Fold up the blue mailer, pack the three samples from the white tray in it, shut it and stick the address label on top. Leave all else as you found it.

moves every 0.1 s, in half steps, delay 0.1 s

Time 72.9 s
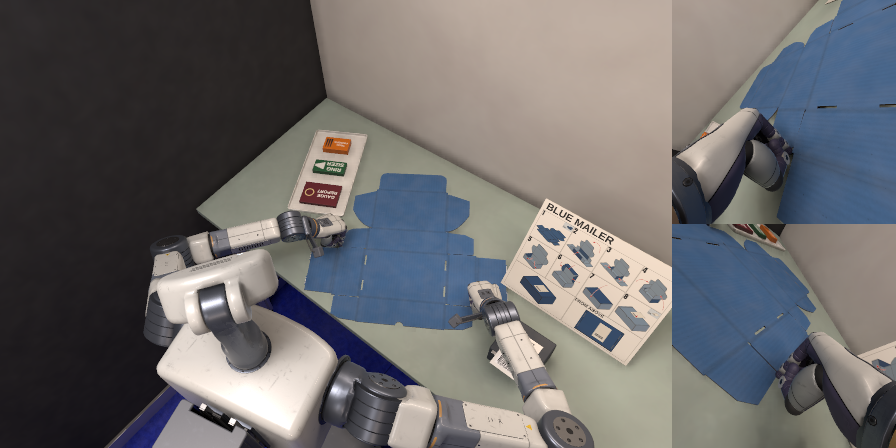C554 R555836411499599511490489599000t521544581i517547624m506544574r490540566l478539560e571764306 L463836470508599506417510446000t521456580i517453624m506457575r490460566l478461560e360781431

L504504502
Ri499505502 L505504504
Ri499506502 Li498492502
L504504502
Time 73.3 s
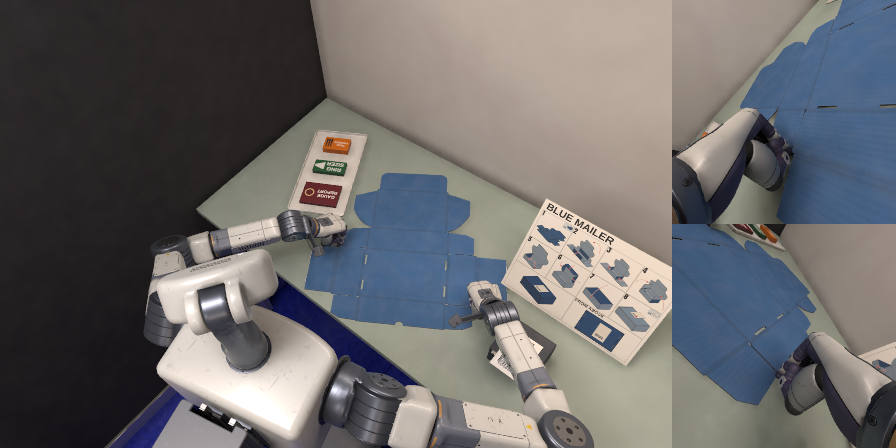C554 R555836411499599511490489599000t521544581i517547624m506544574r490540566l478539560e571764306 L464836471508599506417511446000t521456580i517452624m506457575r490460566l478461560e360781431

Ri499504501 L504504502
R498504504i499504501
L504504502
Ri499506502 L504504502
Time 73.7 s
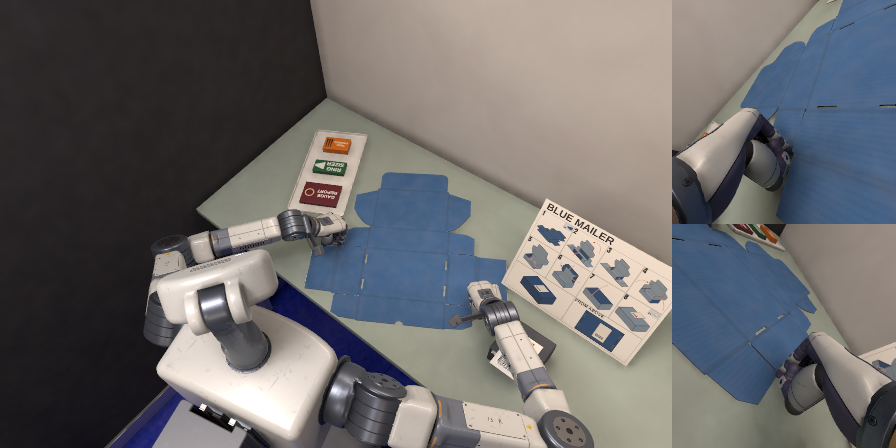C554 R555836411499599511490489599000t521544581i517548624m506544574r490540566l478539560e571764306 L464836471508599506417511446000t521456580i517452625m506457575r490460566l478461560e361781431

L504504502
L504504502
Ri499503501 L505504504
Ri499504501
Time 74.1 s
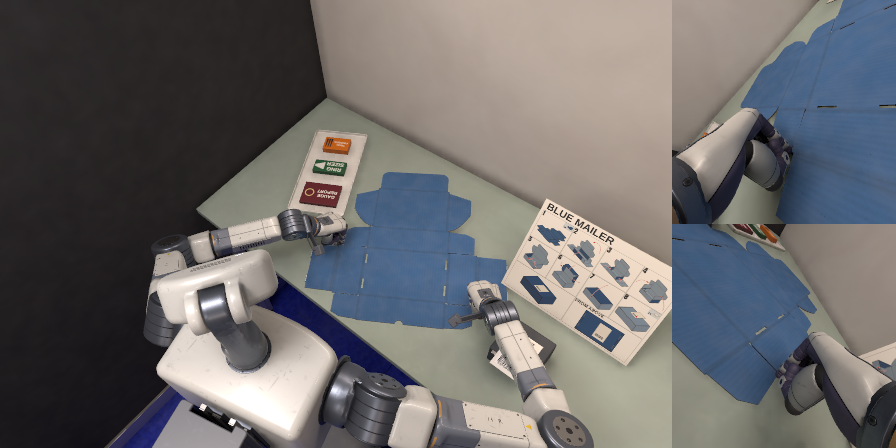C554 R555836411499599511490489599000t521544581i517548625m506544574r490540566l478539560e571764306 L464836471508599506417511446000t521456580i517451625m506457575r490460566l478461560e361780431

R497506502
L502504503i499493502
R497504502
L503504505i499494502
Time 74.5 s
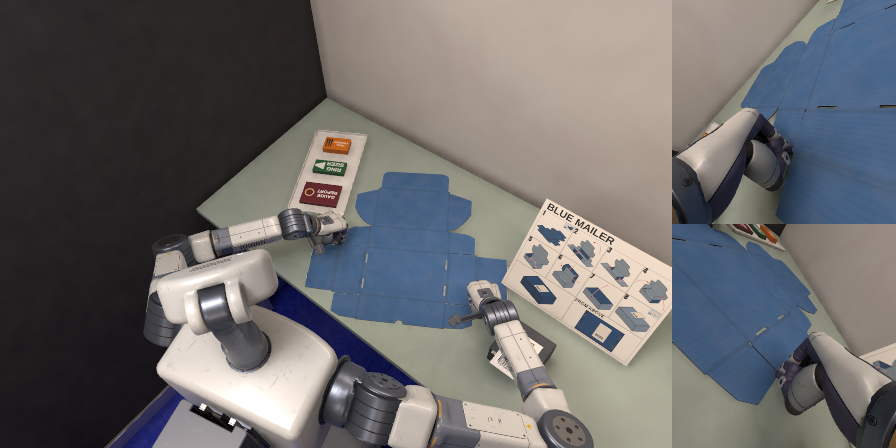C554 R555836412499599511490489599000t521544581i517547624m506544574r490540566l478539560e571764306 L464836472509599506417511446000t521456580i517451625m506457575r490460566l478461560e361780432

Ri499505502
Li499495501
L502504503i499495501
R497506502i499503501 L503506505
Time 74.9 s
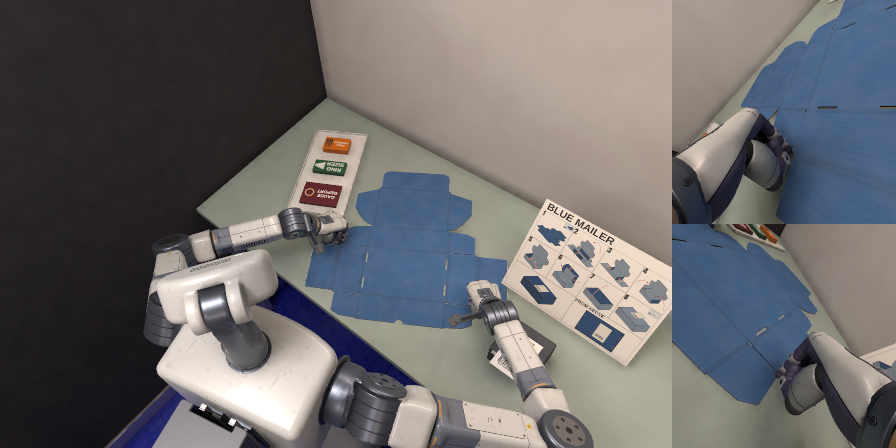C554 R555836412499599511490489599000t521544581i517548624m506544574r490540566l478539560e571764306 L464836472509599506417511446000t521456580i517451625m506457575r490460566l478461560e361780432

Ri499504501
Ri499503501 L502504503i499496502
Ri499505501 L502504503i499494502
L503504505i499496501
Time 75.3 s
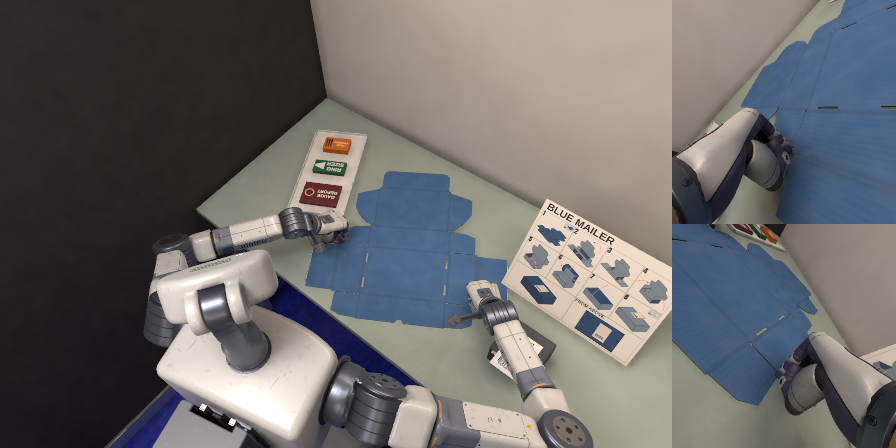C554 R555836412499599511490489599000t521544581i517547624m506544574r490540566l478539560e571764306 L465836473509599506417511446000t521456580i517451624m506457575r490460566l478461560e362780432

Li499498501
Ri499506502 L503504505i499497501
R497504502i499507502 Li500498501
Li500499500
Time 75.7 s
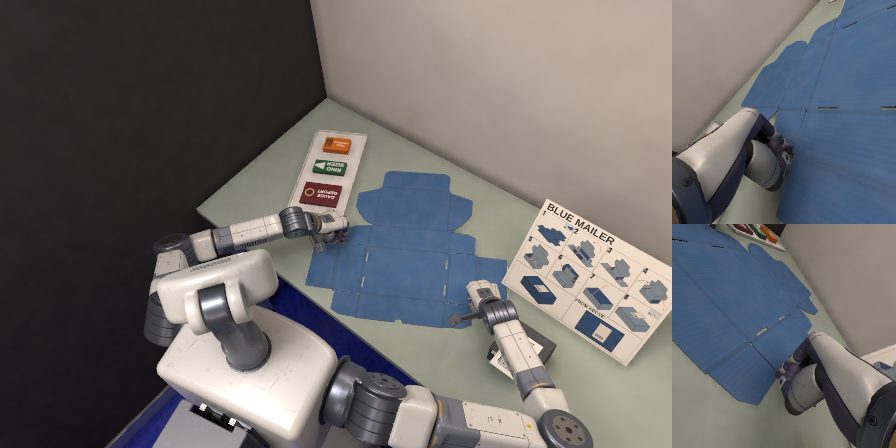C554 R555836412499599511490489599000t521544581i517547624m506544574r490540566l478539560e570764306 L465836473509599506417511446000t521456580i517452624m506457575r490460566l478461560e362780432

L502504503
L502504503i499500500
L501504504i499500500
L501504504i500501500
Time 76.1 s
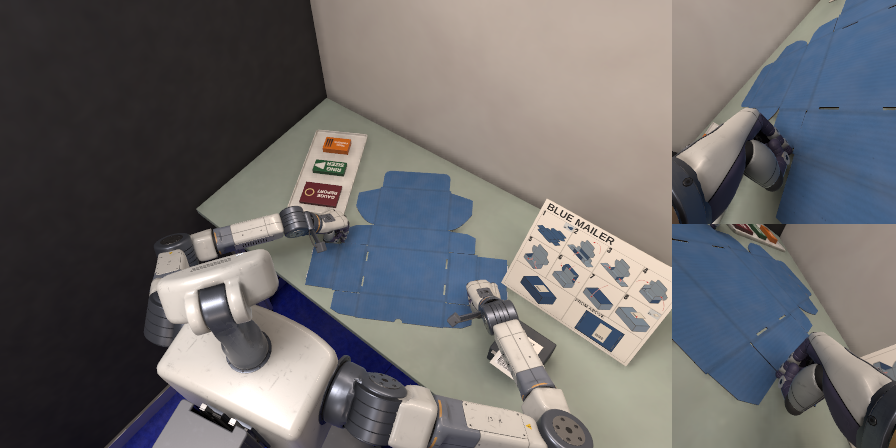C554 R555836412499599511490489599000t521544581i517548624m506544574r490540566l478539560e570764306 L465836474509599506417511446000t521456580i517453624m506457575r490460566l478461560e363780432

Li500501499
R498506504 L501504504i500502499
L501504504i500502499
L502504503i500501500
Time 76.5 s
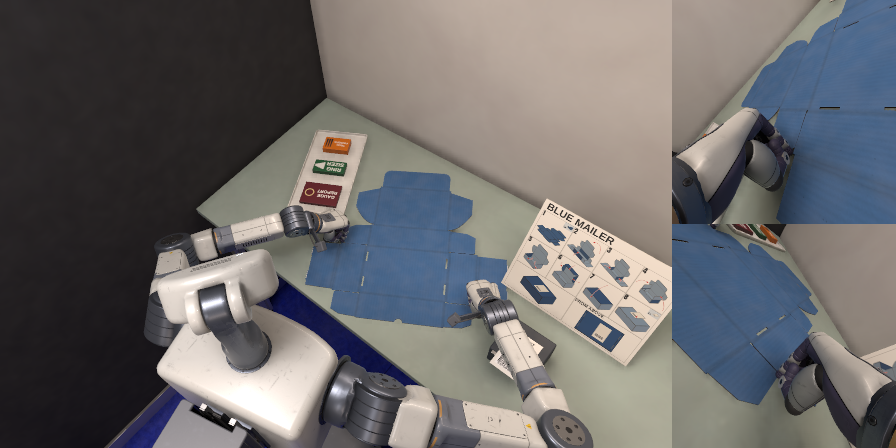C554 R555836412499599511490489599000t521544581i517548624m506544574r490540566l478539560e570765307 L465836474509599506417511446000t521456580i518456623m506457575r490460566l478461560e363780432

L502502503i500501500
L502502503i500502499
L501502504
L501502504
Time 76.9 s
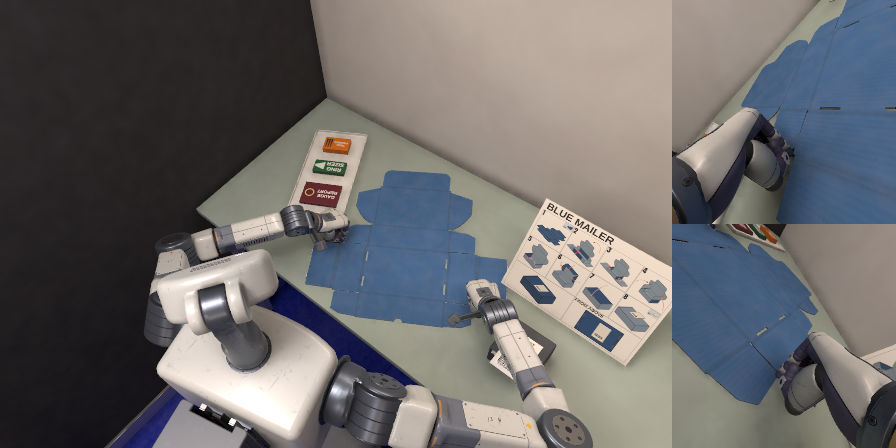C554 R555836412499599511490489599000t521544581i517547624m506544574r490540566l478539560e570765307 L465836474508599506417510446000t521456580i518457622m506457575r490460566l478461560e363780433

hold
R498504501
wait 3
R502506503 L501502497
R506506506 L501502494i500498501
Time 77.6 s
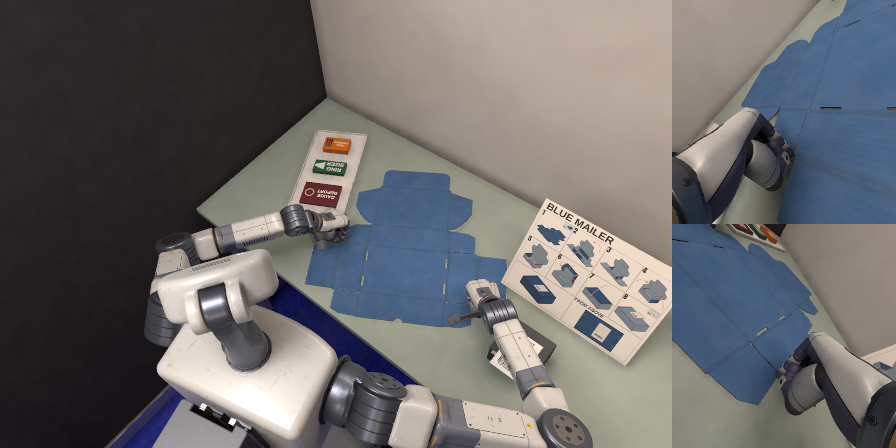C554 R555836412499599511490489599000t521544581i517548624m506544574r490540566l478539560e570765307 L465836475508599506417510446000t521456580i518459621m506457575r490460566l478461560e363780433

R512506507i498507502 L501502494i499497502
R515506509500502500500i498508502 L503504493i499497502
R518508510 L503504493i499497502
R519508511500502500500 L505506492499498498500i499494502
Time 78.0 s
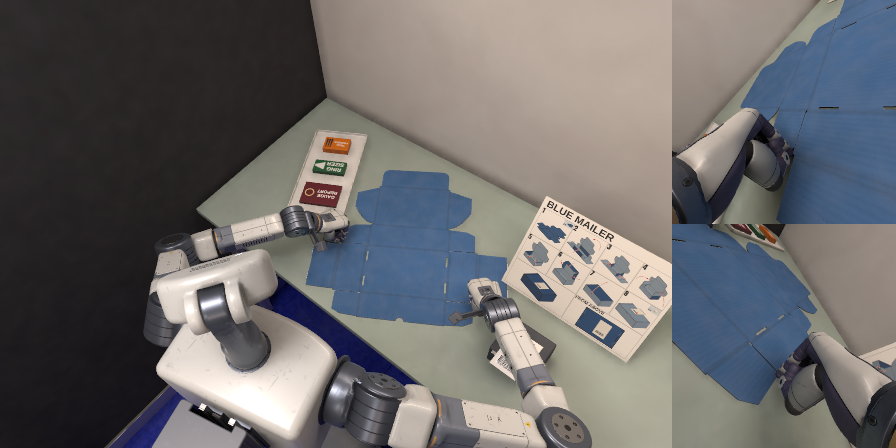C554 R556836414499599511490489599000t521544581i517549625m506544574r490540566l478539560e570765308 L465836474509599506417511446000t521456580i518456623m506457575r490460566l478461560e363781432

R520508513500502500500 L506506494
R520508513500504500500 L508506495500498500500i499497501
R520508513 L509506496500498500500
R522508512502504499500 L512506497500498500500
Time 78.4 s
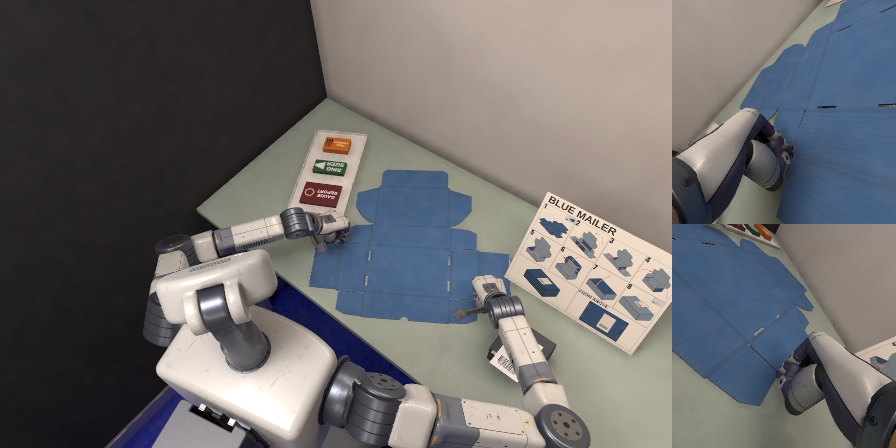C554 R560836416499599511492488599000t521544581i517548624m506544574r490540566l478539560e570766310 L466836473509599507417512445000t521456580i517454624m506457575r490460566l478461560e363782432

R522508512 L512506497500498500500
R522508512500504500500 L512506497500498500500
R523508514500504500500 L511506498500498500500i500497501
R521508515500504500500 L511506498500498500500
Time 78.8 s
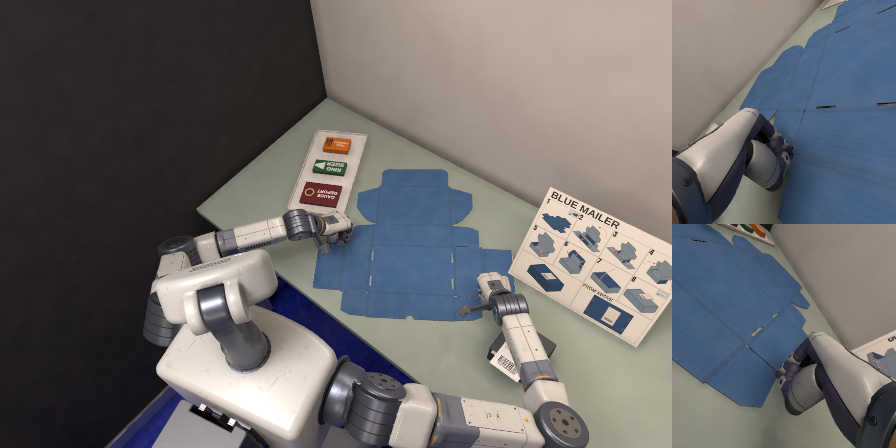C554 R563836418499599512494488599000t521544581i517548624m506544574r490540566l478539560e570766311 L468836472510599507418512444000t521456580i517454624m506457575r490460566l478461560e365783432

R521508515502504499500 L512506497502498499500
R521508515 L512506497
R521508515500504500500 L512506497500498500500
R520508513500504500500i498508502 L511506498500496500500i499499500
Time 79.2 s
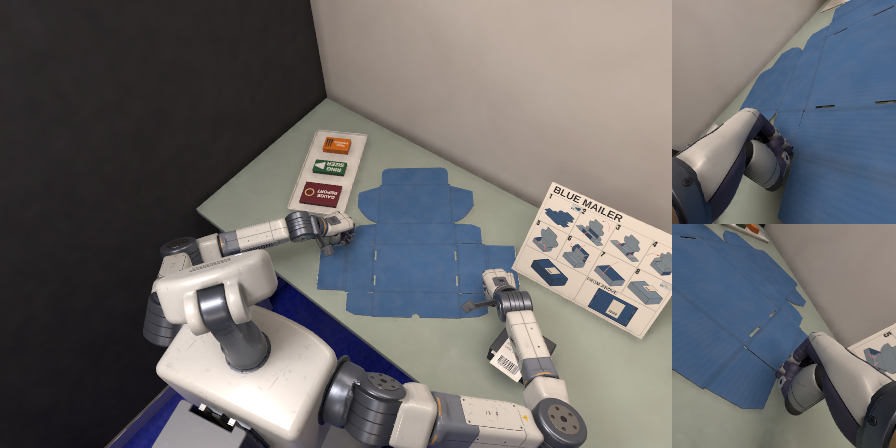C554 R567836421500599513496487599000t521544581i517547624m506544574r490540566l478539560e570767313 L470836471511599508419513443000t521456580i518453624m506457575r490460566l478461560e366784431

R519508511 L511506498
R517508511500502500500i498509502 L509506496
R515508509500502500500 L509506496
R513508508 L508506497i500499500
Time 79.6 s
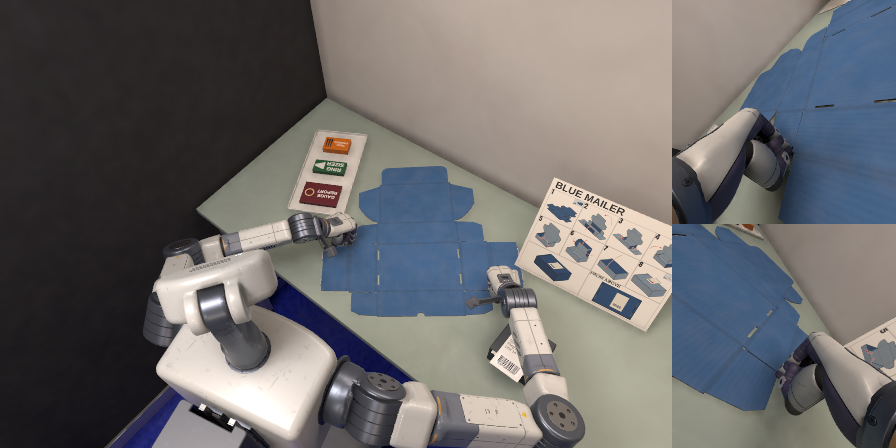C554 R570836423500599514498486599000t521544581i517547624m506544574r490540566l478539560e570768315 L472836471511599509420514442000t521456580i518454623m506457575r490460566l478461560e367785431

R510508505500502500500 L506506498499498498500i500501500
Ri498509502
R506508501 Li500502499
Ri498510502 Li500503499
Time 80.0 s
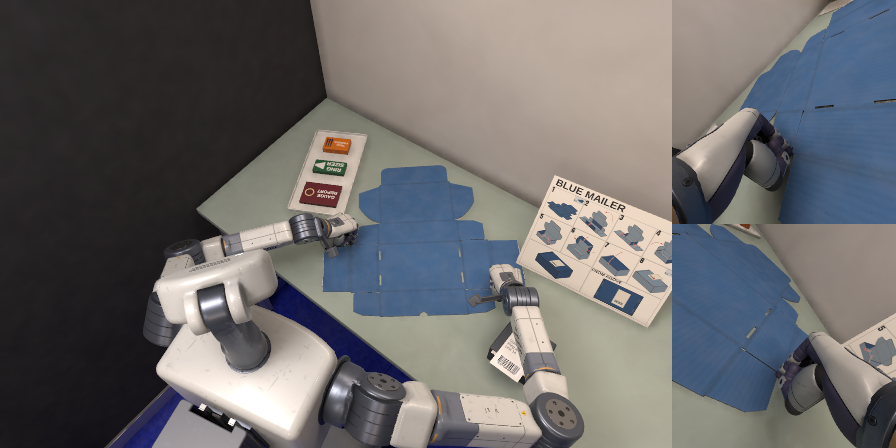C554 R571836424499599514499486599000t521544581i517548624m506544574r490540566l478539560e570768315 L472836471512599509421514441000t521456580i518455623m506457575r490460566l478461560e368785430

Li501504499
Ri498511502 L502506499
Ri498511502 Li500502499
Ri498511502
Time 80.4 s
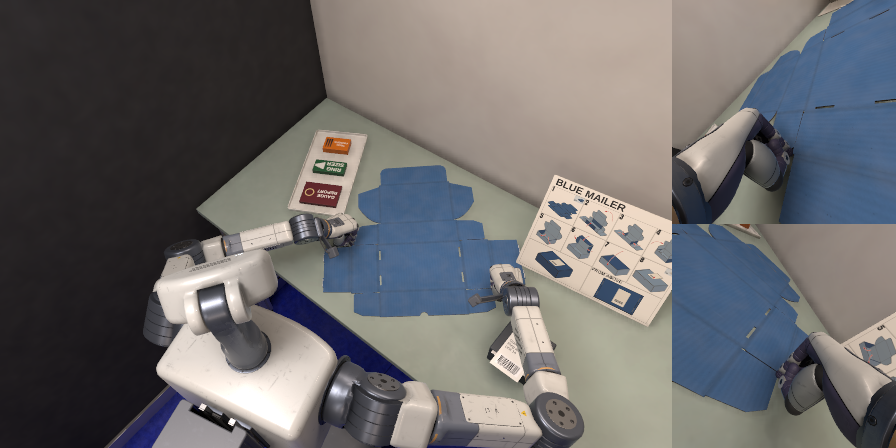C554 R571836424500599514499486599000t521544581i517548625m506544574r490540566l478539560e570768315 L473836470512599509421514441000t521456580i518457623m506457575r490460566l478461560e368786430

R503508501i498511502 Li499499500
Li499498500
Li499497500
Li499496501
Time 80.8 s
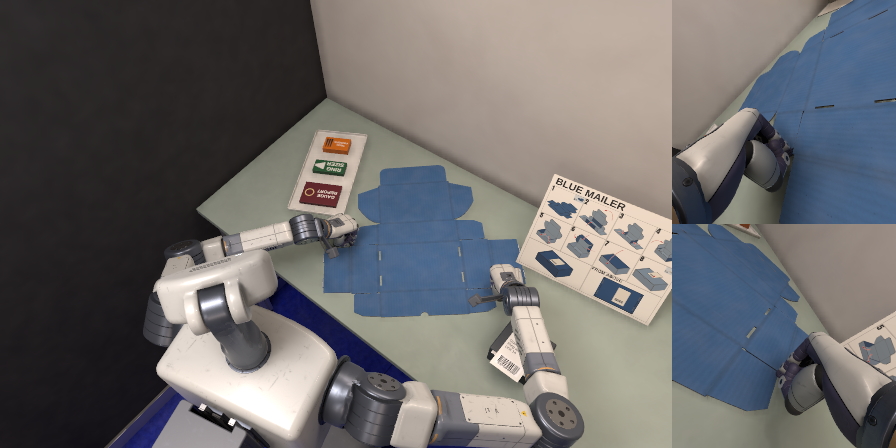C554 R571836424500599514499486599000t521544581i517549625m506544574r490540566l478539560e570768315 L473836470512599509421514441000t521457580i518457623m506457575r490460566l478461560e368786430

R503508505 L503506498i499496501
R505510508 L505506497i499495501
R508510512 L506506494i499495501
R506512513i498511502 L507508493i499495501
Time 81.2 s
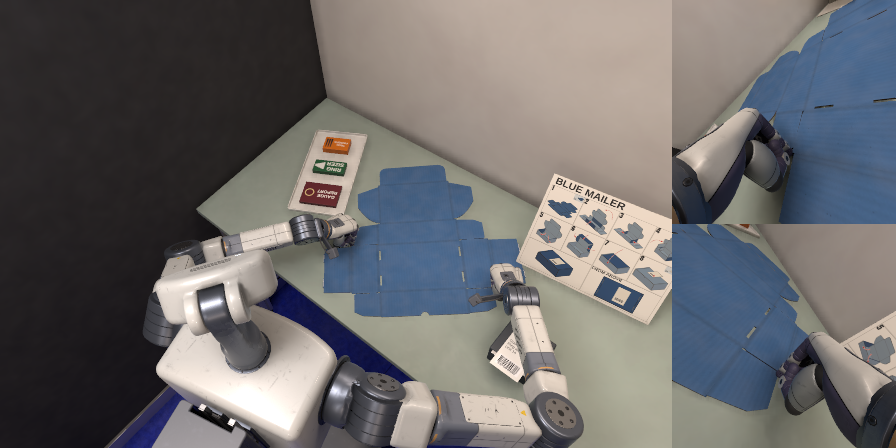C554 R572836425500599514499486599000t521544581i517549625m506544574r490540566l478539560e570768316 L473836470512599509421514441000t521457580i518456623m506457575r490460566l478461560e368786430

R506512513 L507508493i499495501
R506514513 L508510490i499497501
R506514513 L510510489i499496501
R506514513 L511510488
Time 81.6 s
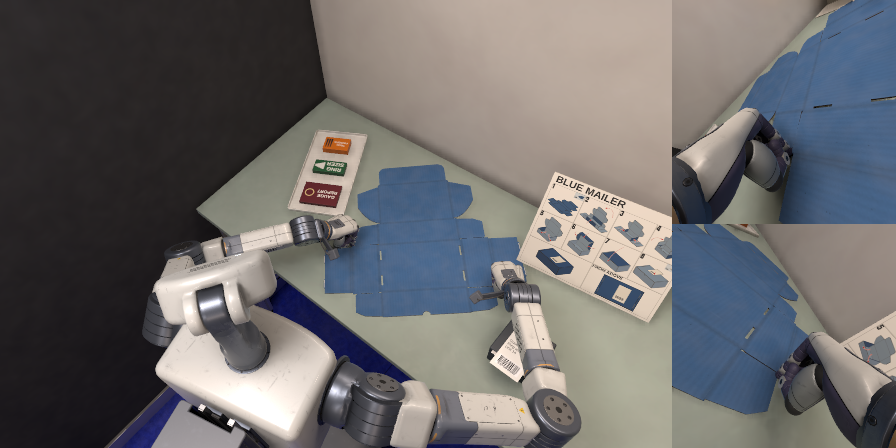C554 R573836427500599514499486599000t521544581i518546624m506544574r490540566l478539560e569769318 L473836469512599509421515441000t521456580i518454624m506457575r490460566l478461560e368786430

R507516515 L513512487498502501500i499496501
R507516515 L513512487
hold
Ri497516504 L512512490i499495501
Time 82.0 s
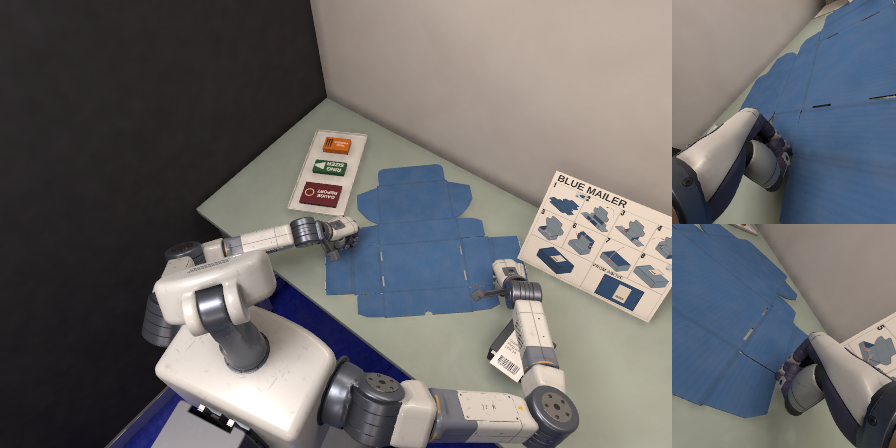C554 R574836428500599514499486599000t521544581i518544623m506544574r490540566l478539560e569769320 L473836468511599510421515441000t521456580i518455624m506457575r490460566l478461560e368787430

R503516508
hold
R502516506 L513512491i499494502
R502516506500500500500
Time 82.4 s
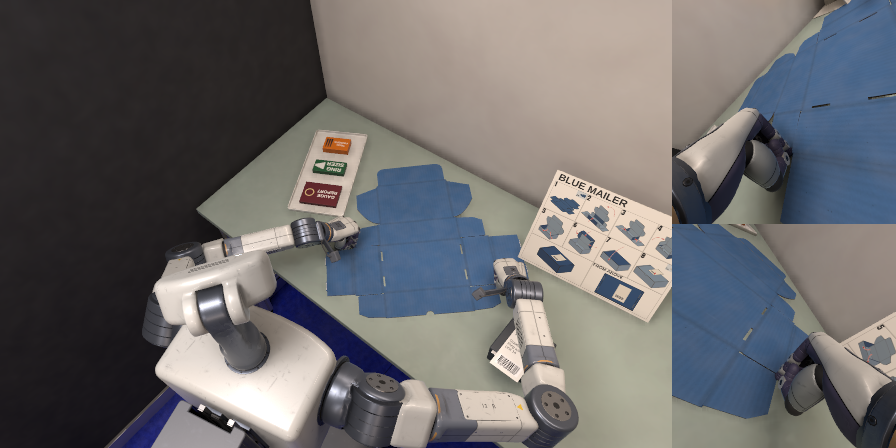C554 R575836428500599514499486599000t521544581i518544623m506544574r490540566l478539560e569769320 L473836468511599510421515441000t521456580i518455623m506457575r490460566l478461560e369787430

R502516506i497516504
R502516506 L513512491i498493502
R502516506 Li498492502
R502516506 L513512491
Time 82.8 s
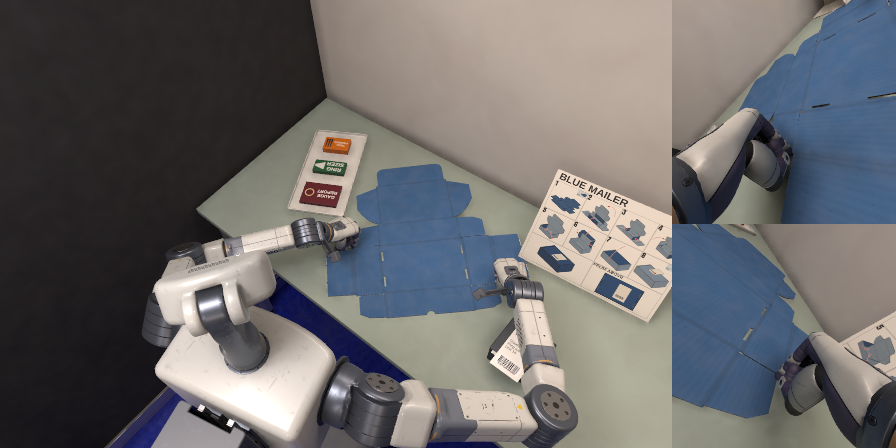C554 R575836429500599515499485599000t521544581i518544623m506544574r490540566l478539560e569769320 L474836468511599510421515441000t521456580i518455624m506457575r490460566l478461560e369787430

R502516506 L513512491
R502516506 L513512491
R503516505i497516504 L513512491i498491503
R503516505 L513512491
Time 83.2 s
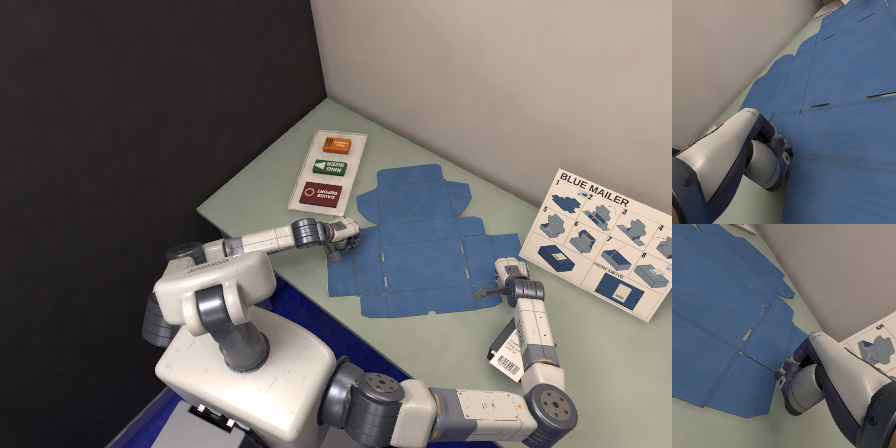C554 R575836429500599515499485599000t521544581i518545623m506544574r490540566l478539560e569770320 L474836467511599510421515441000t521456580i518455624m506457575r490460566l478461560e369787430

L515512493
R502516506i497516503 L515514493i498490503
R503516508i497516503 L515514493i498489503
L515514490
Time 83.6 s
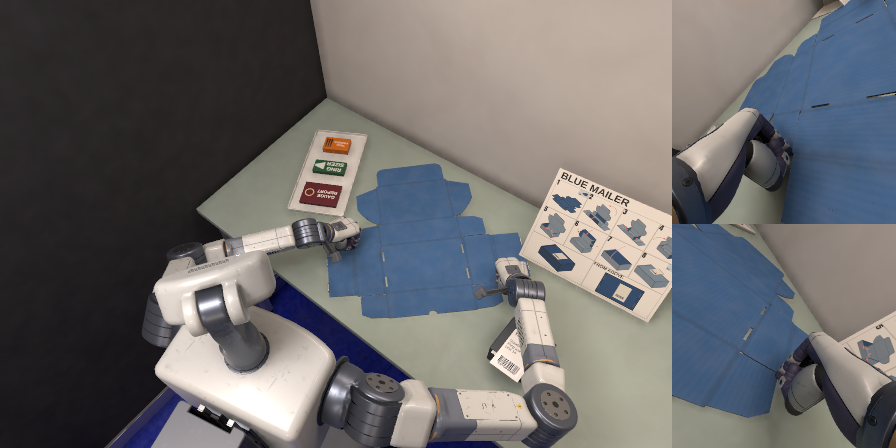C554 R576836429500599515499485599000t521544581i518546624m506544574r490540566l478539560e569770321 L474836467511599510421515441000t521456580i518454624m506457575r490460566l478461560e369787430

R503516505 Li498488503
R503516505i497516503 L515514493
hold
Li498488503
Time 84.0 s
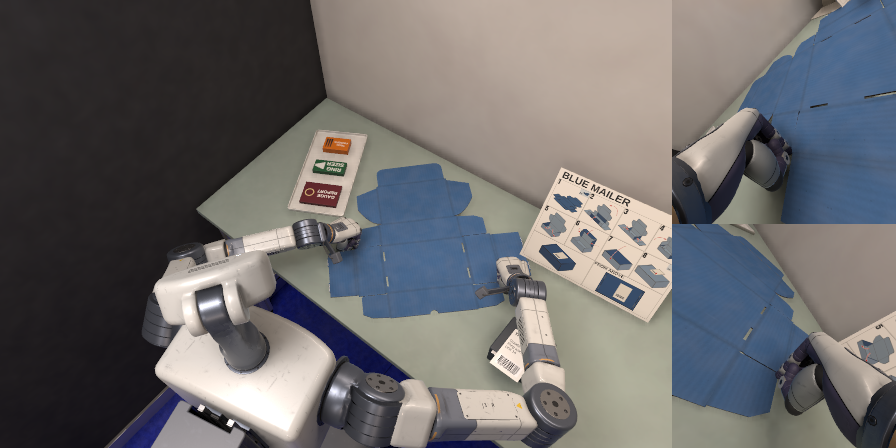C554 R577836429501599515499485599000t521544581i517547624m506544574r490540566l478539560e569770321 L475836467511599509421515441000t521456580i517454624m506457575r490460566l478461560e370787430

hold
Li497487503
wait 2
R499516506 L511512491
R501516509 L510512486i497487503
R505516511 L511512481i497487503
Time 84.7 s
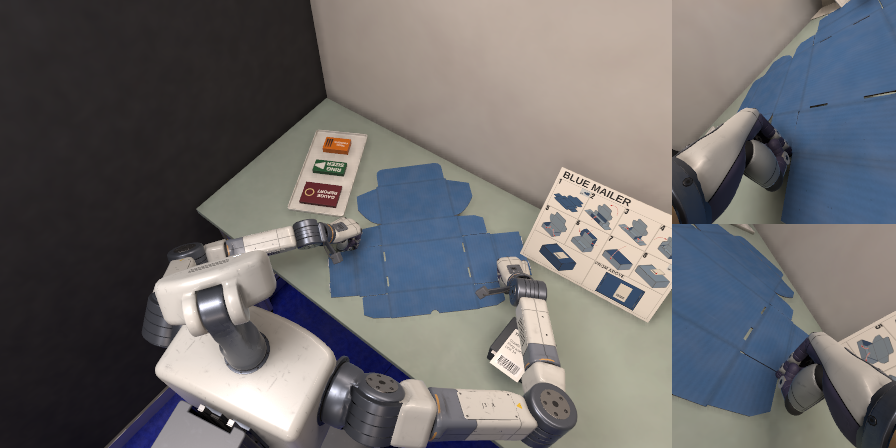C554 R577836430501599515499485599000t521544581i517547624m506544574r490540566l478539560e569770321 L475836466511599509421515441000t521456580i517452625m506457575r490460566l478461560e370788429

R506516513 L512512478
R507516515 L514514477i498490502e503504498
R507514515 L512514475i498492502
R505514511i497516503 L512514475i499494501
